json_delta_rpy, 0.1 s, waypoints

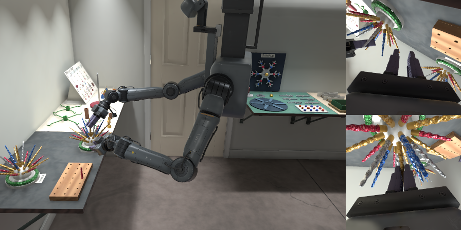R 753 70 905, 41 59 -69, -82 57 0, 10. L 635 236 878, 81 -41 -42, 22 88 -43, 23. Base. Camera -51 1368 1594, 22 -90 -39, -97 -25 3

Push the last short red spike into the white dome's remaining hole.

{"right": {"position": {"x": -1.9, "y": 0.3, "z": -3.5}, "rotation": {"roll": -0.3, "pitch": 0.4, "yaw": 0.0}, "grip": 0.00}, "left": {"position": {"x": -9.7, "y": 46.9, "z": 13.6}, "rotation": {"roll": 5.7, "pitch": 7.3, "yaw": 0.9}}, "base": {"forward": 0.1, "left": -0.1, "turn_left": 0.0}}
